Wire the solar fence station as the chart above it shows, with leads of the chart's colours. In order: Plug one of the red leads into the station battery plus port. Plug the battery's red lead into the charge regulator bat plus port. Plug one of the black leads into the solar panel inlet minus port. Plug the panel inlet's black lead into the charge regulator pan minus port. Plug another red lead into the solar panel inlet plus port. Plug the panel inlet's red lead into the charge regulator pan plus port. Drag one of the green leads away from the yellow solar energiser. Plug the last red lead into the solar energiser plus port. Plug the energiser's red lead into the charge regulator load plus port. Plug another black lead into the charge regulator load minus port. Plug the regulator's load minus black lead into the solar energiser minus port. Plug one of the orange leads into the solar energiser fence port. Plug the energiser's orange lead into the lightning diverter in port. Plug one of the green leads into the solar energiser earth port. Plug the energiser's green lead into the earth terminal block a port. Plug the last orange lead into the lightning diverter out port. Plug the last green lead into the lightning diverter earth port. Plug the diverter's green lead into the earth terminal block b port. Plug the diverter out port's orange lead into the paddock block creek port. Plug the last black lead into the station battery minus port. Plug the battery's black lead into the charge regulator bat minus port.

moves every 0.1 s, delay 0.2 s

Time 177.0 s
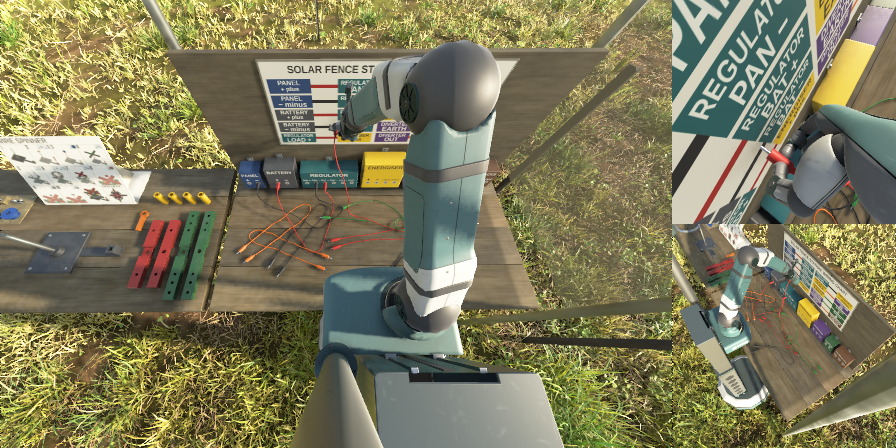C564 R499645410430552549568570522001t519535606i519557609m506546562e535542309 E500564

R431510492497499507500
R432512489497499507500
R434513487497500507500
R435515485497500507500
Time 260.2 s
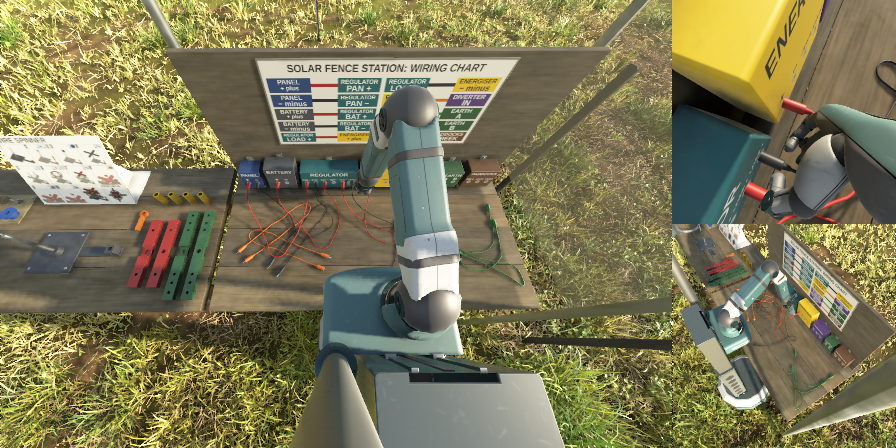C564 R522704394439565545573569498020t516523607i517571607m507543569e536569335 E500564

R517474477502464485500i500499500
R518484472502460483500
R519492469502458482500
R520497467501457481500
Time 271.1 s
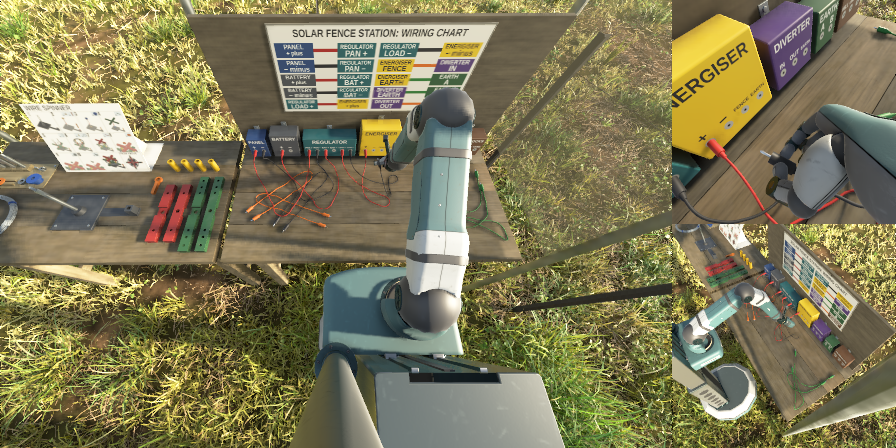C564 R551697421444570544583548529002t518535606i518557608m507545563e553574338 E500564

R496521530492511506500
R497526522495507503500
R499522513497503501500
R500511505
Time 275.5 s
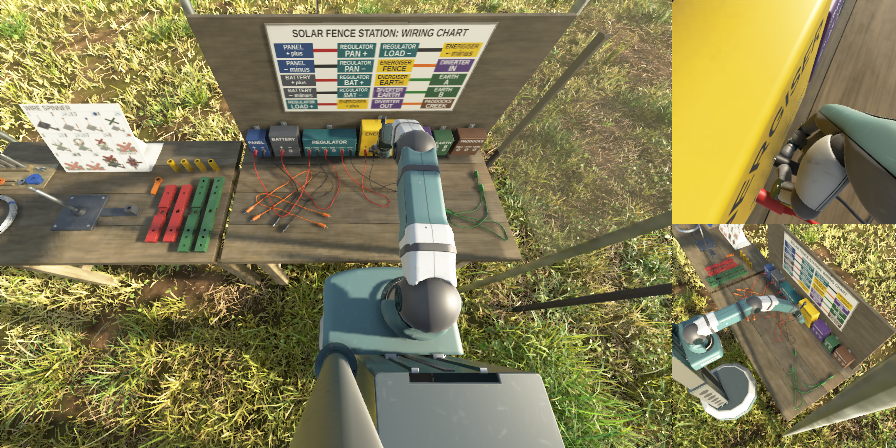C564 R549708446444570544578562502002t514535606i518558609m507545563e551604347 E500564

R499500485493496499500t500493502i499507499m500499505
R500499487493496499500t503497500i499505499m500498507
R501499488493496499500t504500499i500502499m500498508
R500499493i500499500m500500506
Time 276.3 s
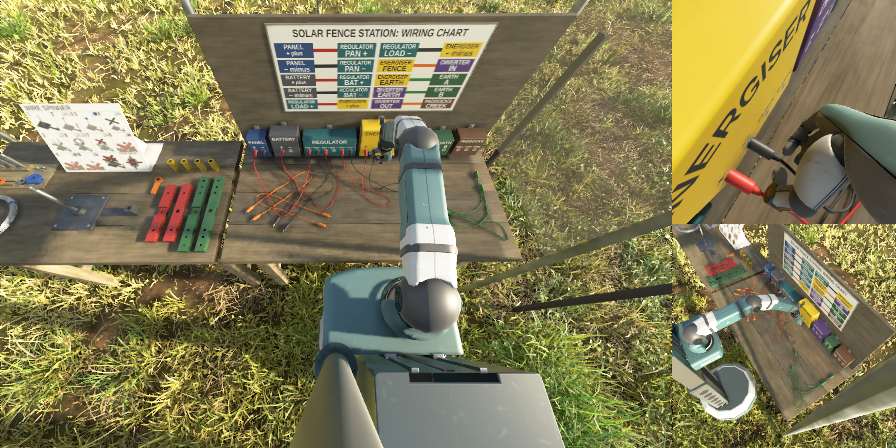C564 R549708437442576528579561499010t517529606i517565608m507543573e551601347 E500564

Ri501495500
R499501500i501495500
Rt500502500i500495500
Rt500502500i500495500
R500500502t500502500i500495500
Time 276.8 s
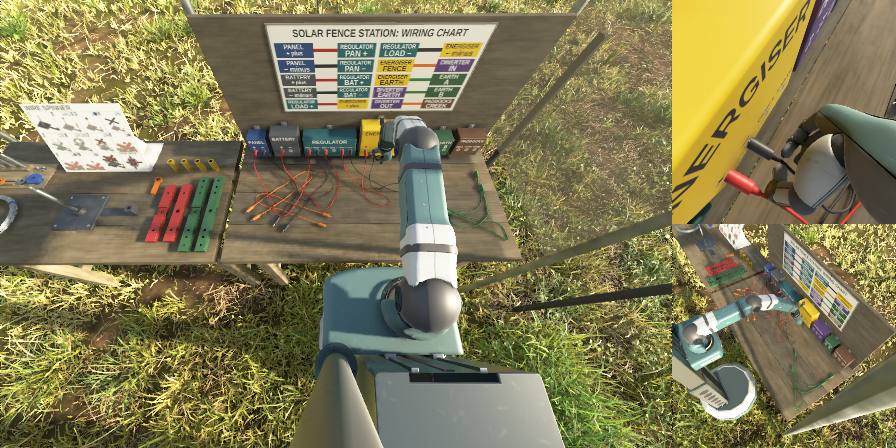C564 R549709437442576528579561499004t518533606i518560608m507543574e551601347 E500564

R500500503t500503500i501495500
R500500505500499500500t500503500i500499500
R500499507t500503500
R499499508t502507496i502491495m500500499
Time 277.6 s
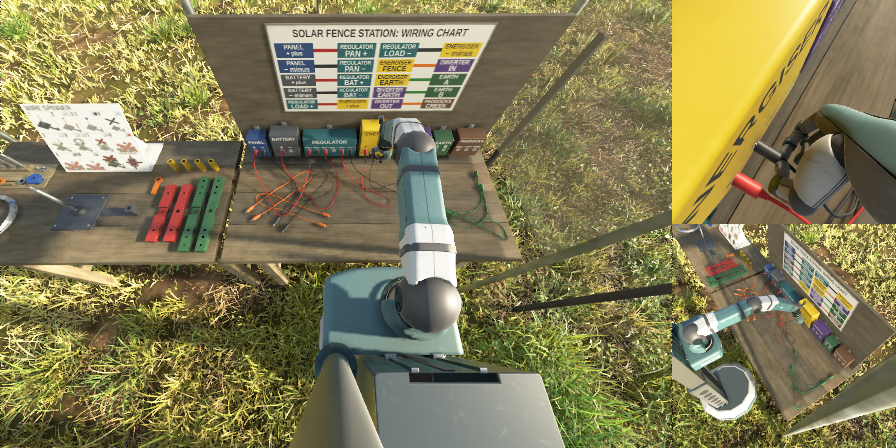C564 R549709440442577527579561499000t517538605i520554609m507543573e551605348 E500564

Rt505520487m500500497
Rm500500497
hold
R500498508i505478482m500500498
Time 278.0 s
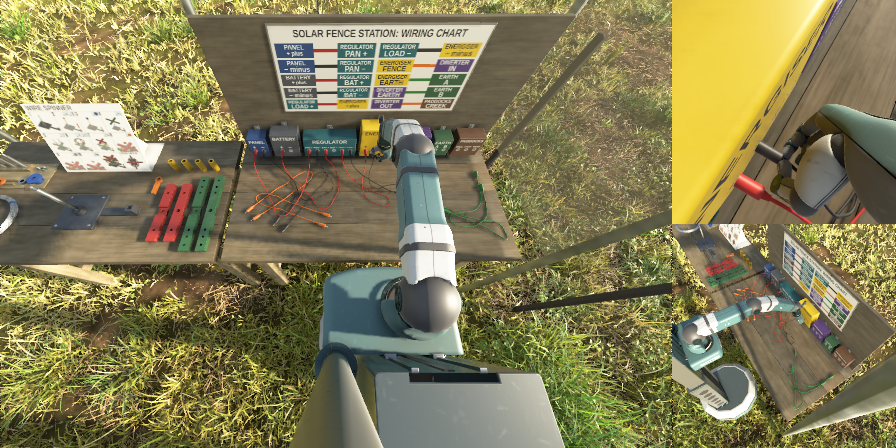C564 R549709441442577527579561499000t516539604i519554608m507543569e551607349 E500564

R500498503t504513492i504485488m499500500
R500499498t502499499i500501496m499500504
R500499497t501490501i499513499
R501498497t500489501i498515500m500500503
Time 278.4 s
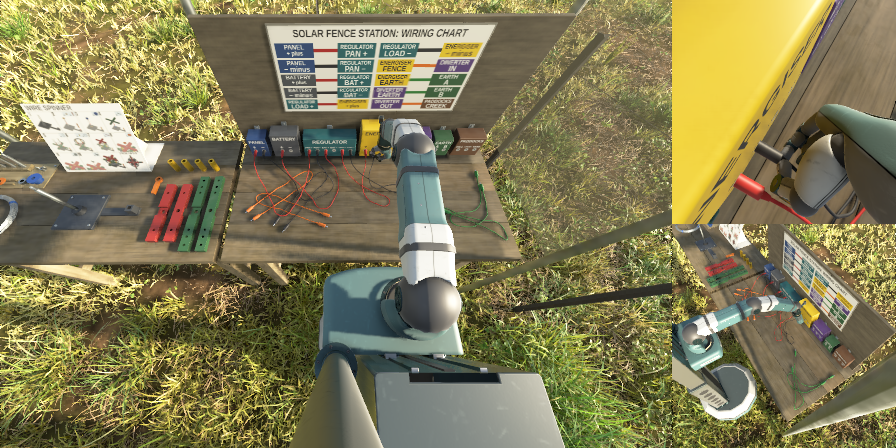C564 R549709441442576528579561499000t516539604i519554608m507543567e551605348 E500564

R504494496500501500500t500487503i498513501m500500502
R507489494t500494502i499505501m500500504
R509479492500501500500t500498501i500501500
R506470490500500500500i500499500
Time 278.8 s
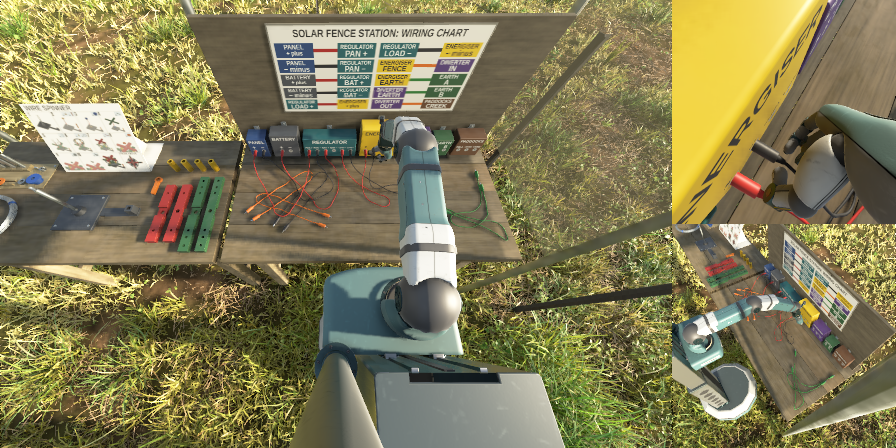C564 R549708439442576528579561499014t517528606i517568607m506543571e552602347 E500564

R491466484503492498500
R472469478505482496500
R454479473507476495500
R445490471507475495500
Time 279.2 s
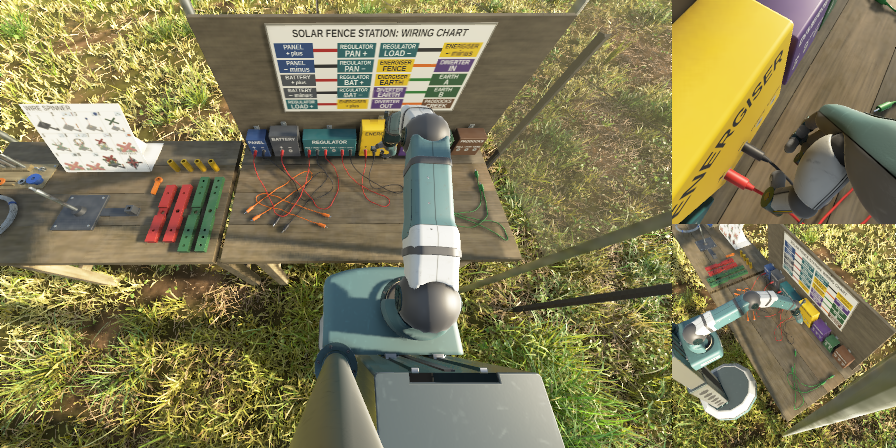C564 R550697434442576528580560503016t517525607i517569608m506543574e552588344 E500564

R441498470506475495500
R439501470506475495500
R438503470506475496500
R438504470507476496500
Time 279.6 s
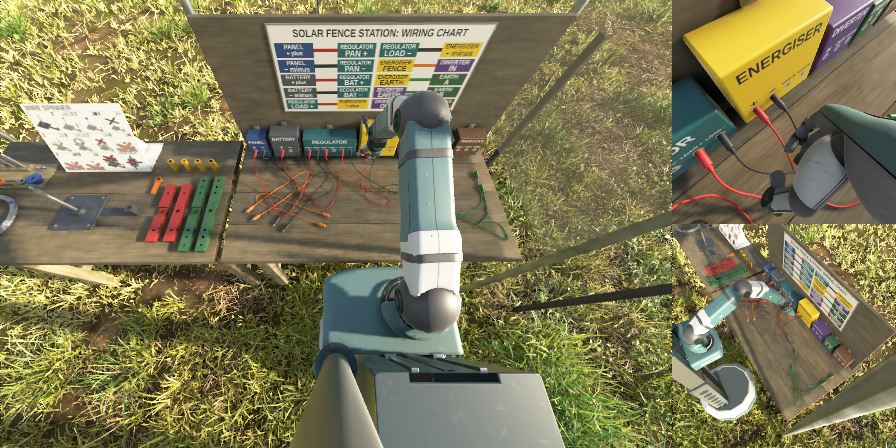C564 R530692422440579515577552537016t517525607i517569608m506543574e543574338 E500564

R438506470507476496500
R438506471507476496500
R438507471507476496500
R438508471507476496500
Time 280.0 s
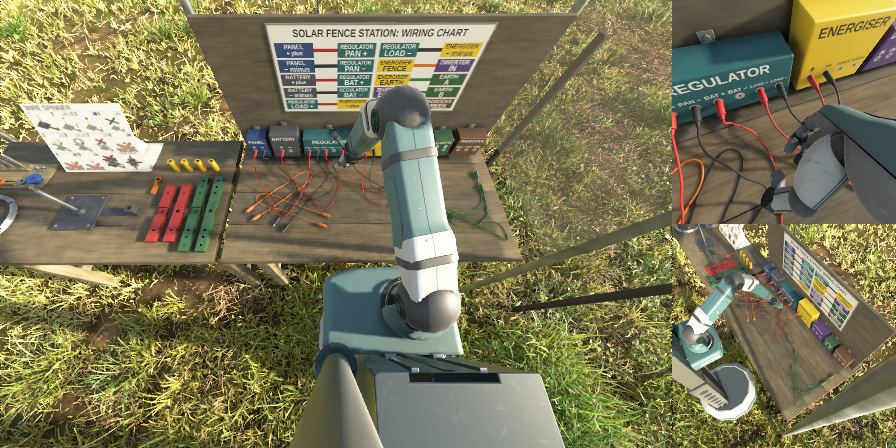C564 R508693411442581503564544563016t517525607i517569608m506543574e531570334 E500564

R438509470507476497500
R438510470508476497500
R438510470508476497500
R438511471508477497500
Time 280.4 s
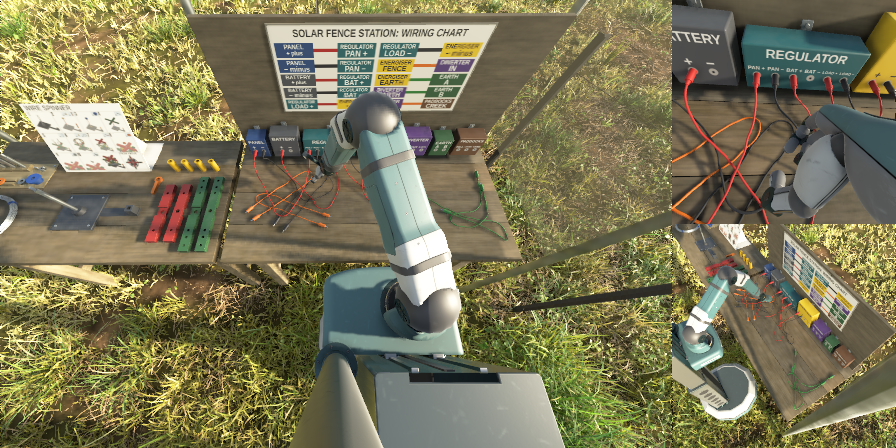C564 R480697398449585491536531588016t517525607i517569608m506543574e518571331 E500564

R438512470509477497500
R438512471509477498500
R439514471510477498500
R441515472511477498500
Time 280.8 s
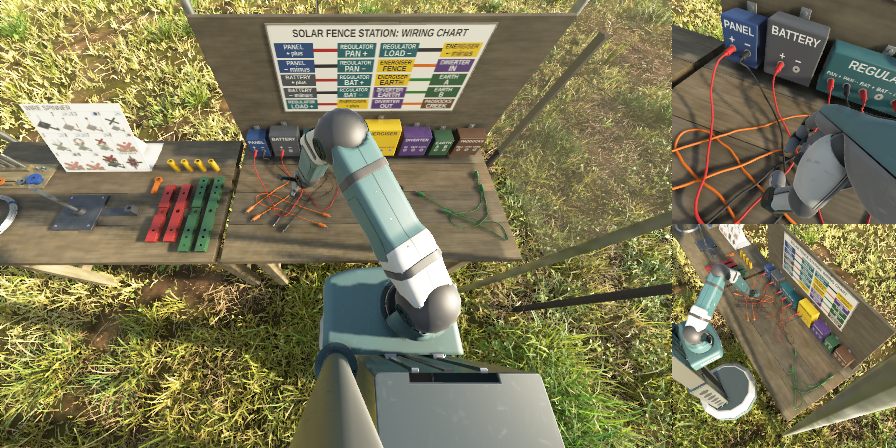C564 R455702386457589485505519598016t517525607i517569608m506543574e504576327 E500564

R450516476511479498500
R461514481509483498500
R478509489506490499500
hold
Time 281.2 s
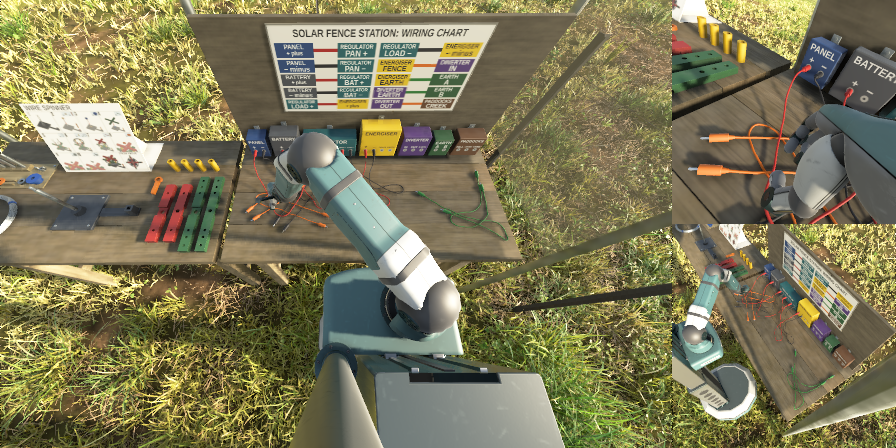C564 R432708375466593486473505596016t517525607i517569608m506543574e492584322 E500564

hold
hold
R490504495500499501500
R481509490500497500500
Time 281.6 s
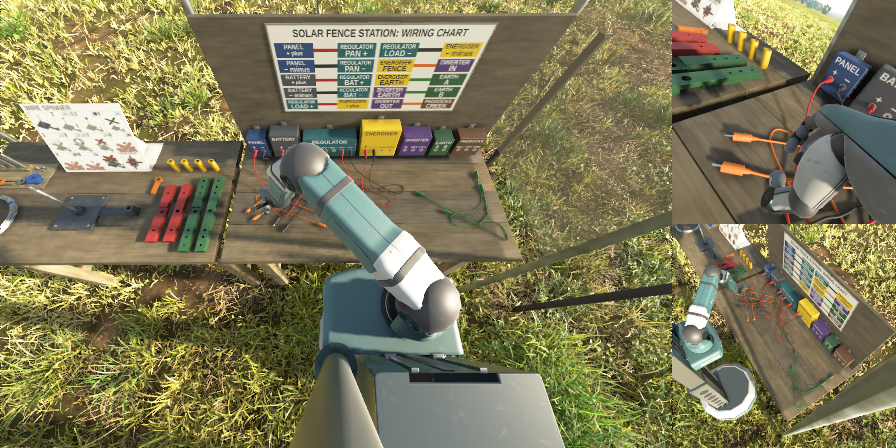C564 R426710373468594488465500594016t517525607i517569608m506543574e489587320 E500564

R474519486500495500500
R473526485500495500500
R482528489
R492523495
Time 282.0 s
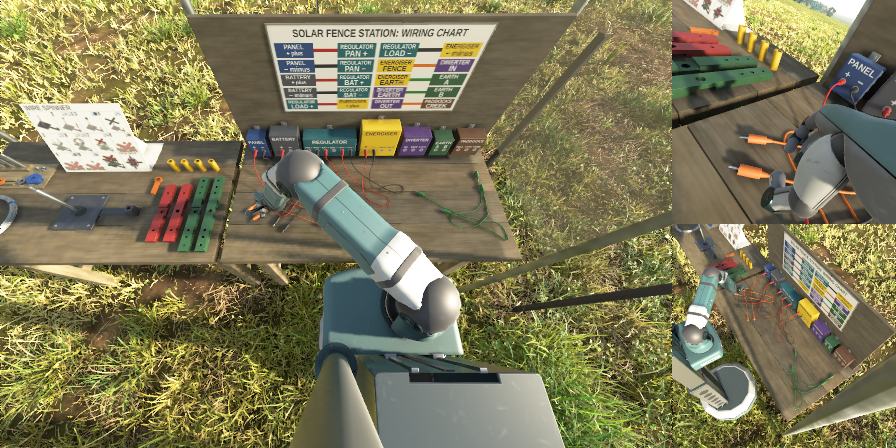C564 R420714369469594487461500592016t517525607i517569608m506543574e486592319 E500564

R498516499
R499510500
R500505500500500500500
hold
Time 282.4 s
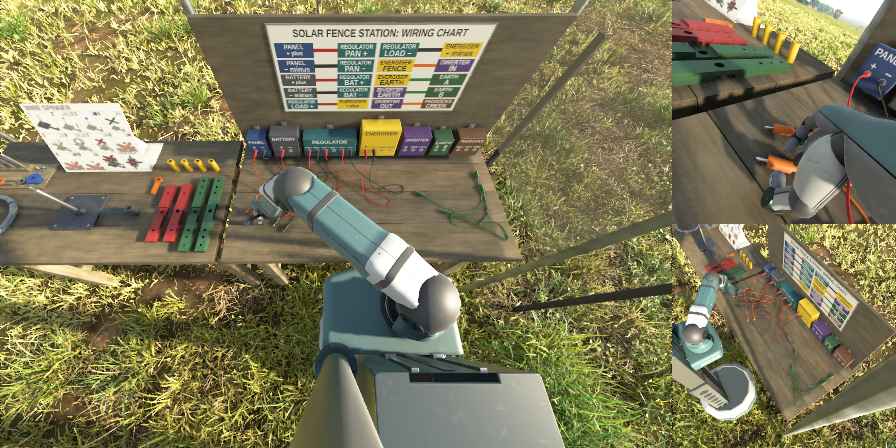C564 R415724366469594485458500591016t517525607i517569608m506543574e482602318 E500564

hold
hold
R500501500
R500502500
hold
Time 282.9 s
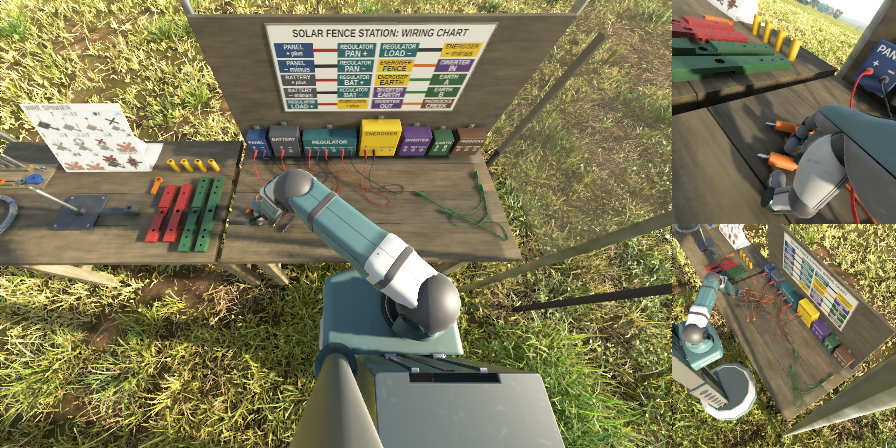C564 R415726366469594485458500591016t517525607i517569608m506543574e482603318 E500564

hold
Rt501504500i501495500
hold
Rt500504500i500495500
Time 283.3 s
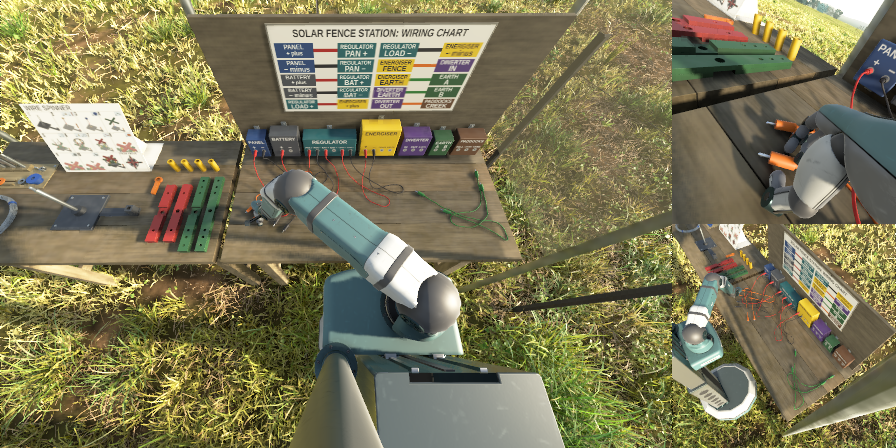C564 R415726366469594485458500591016t517525607i517569608m506543574e482604318 E500564

Ri500495500
Rt500502500i501495500
Rt500502500i501495500
Rt500503500i500495500
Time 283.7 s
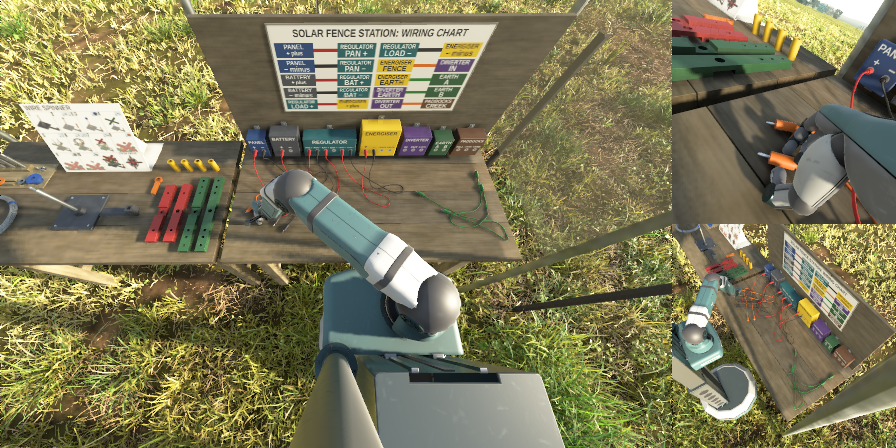C564 R415726366469594485458500591009t518529607i518564608m506543574e482604318 E500564

Rt500503500i500495500
Rt500499499i500499499
Rt501508496i502492495m500500498
Rt502517490i504484489m500500497
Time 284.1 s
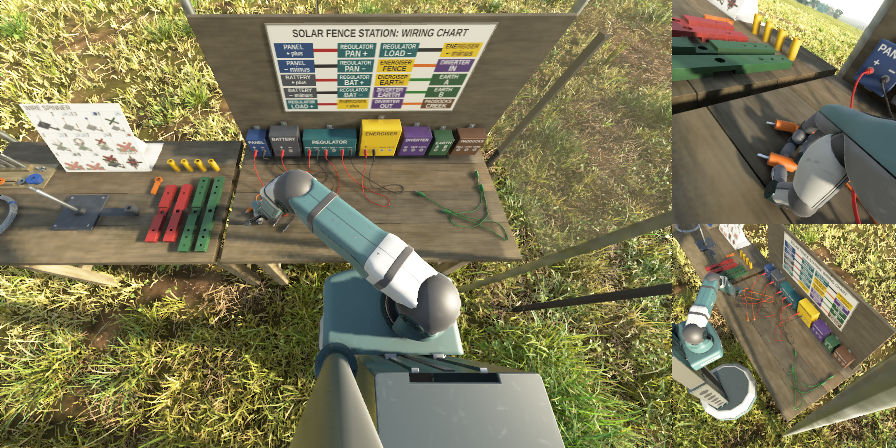C564 R415726366469594485458500591004t518532607i518558609m506543574e482604318 E500564

Rt503523486i504480485m500500497
R500499500t502520488i504482488m500500497
R500494500t501517491i503484491m500500497
R502487497t501513493i503487493m500500497
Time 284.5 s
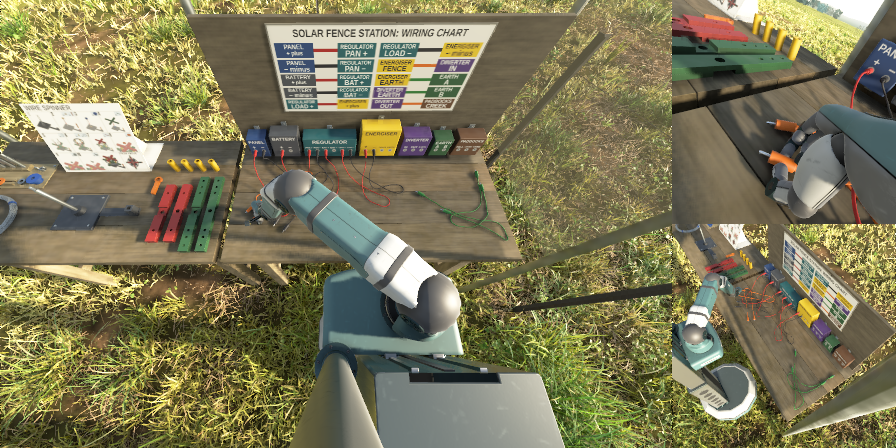C564 R415726366469594485458500591001t518534606i519556606m506543572e482604318 E500564

R510476486t501509495i502490495m500500497
R521468476499501501500m500500497
R535462478497505502500t500511494i502489494m500500497
R547462488495510503500t501514492i502486492m500500497
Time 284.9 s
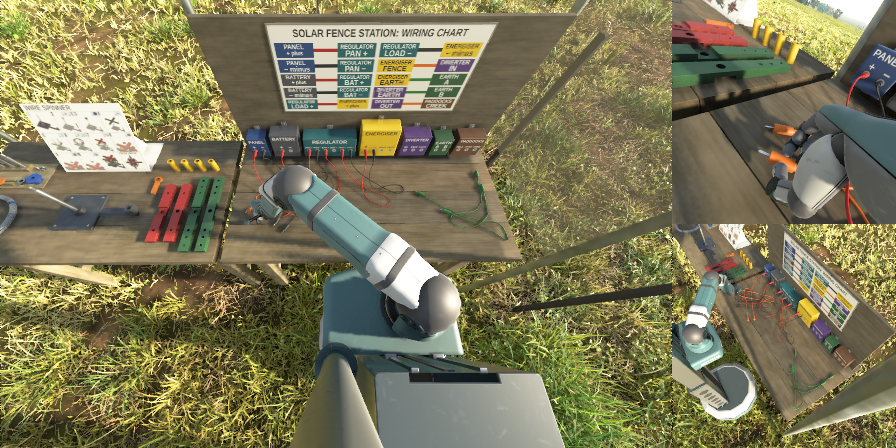C564 R416721364469594485458500591001t518534606i519557607m506543568e483597317 E500564

R556464501494515504500t501516490i502484490
R559468511493519505500t502518489i504483489m500501498
R560473518493521505500t502520487i504481487
R560477522493523506500t503522485i505479485m500501499
